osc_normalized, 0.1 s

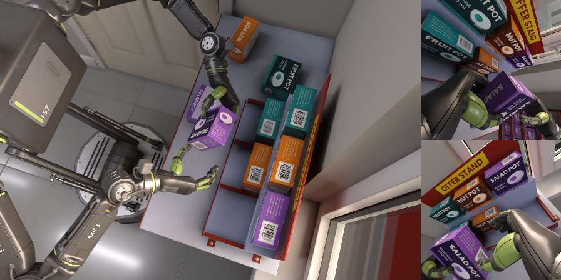R 493 -23 205, 20 88 -43, 90 -34 -27, 74, tips 14 2 124, 21 92 125, 4 92 125, -13 92 122, -28 93 108. L 493 97 185, -15 -99 -3, -86 12 49, 50, tips 14 -13 125, 21 -78 126, 4 -78 125, -12 -77 121, -27 -76 109. Base. Camera 634 -223 1030, -15 30 -94, 95 31 -6

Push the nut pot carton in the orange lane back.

[-0.007, 0.045, -0.003, 0.099, 0.076, 0.007, -0.57, 0.000, 0.000, 0.000, 0.000, 0.000, 0.000, 0.000, 0.000, 0.000, 0.000, 0.000, 0.000, 0.000, 0.000, 0.000, 0.000, 0.000, 0.000, 0.000, 0.000, 0.000, 0.27, 0.000, 0.000, 0.000, 0.000, 0.000, 0.000, 0.000, 0.000, 0.000, 0.000, 0.000, 0.000, 0.000, 0.000, 0.000, 0.000, 0.000, 0.000]
